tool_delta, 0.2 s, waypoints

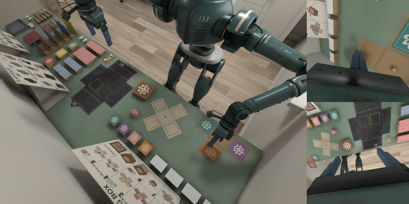R -268 424 583, 0 100 0, -74 0 67, 110. L 213 744 181, -41 81 -43, 57 59 57, 0. Base. Camera 1643, -7 87 49, 100 8 0

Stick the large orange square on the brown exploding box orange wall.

R500500500 L504510505500502502500 B500500500
